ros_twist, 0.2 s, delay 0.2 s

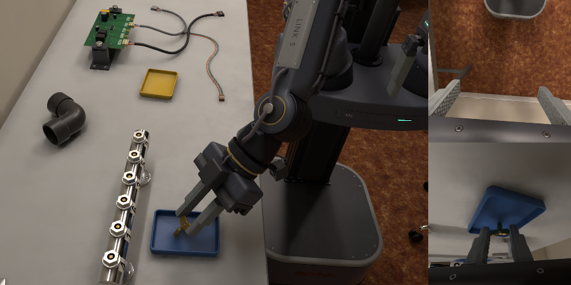R 565 -445 38, 32 -56 -77, 87 50 0, 27. L 438 -89 238, 0 0 -100, 0 100 0, 110. Camera 963 -446 591, -72 5 -69, -2 100 9

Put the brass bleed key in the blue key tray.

right_twist: {linear: {x: -0.009, y: 0.016, z: -0.022}, angular: {x: 0.00, y: 0.00, z: 0.04}}
right_gripper: {position: 0.025}
left_twist: {linear: {x: 0.000, y: 0.000, z: 0.000}, angular: {x: 0.00, y: 0.00, z: 0.00}}
left_gripper: {position: 0.110}
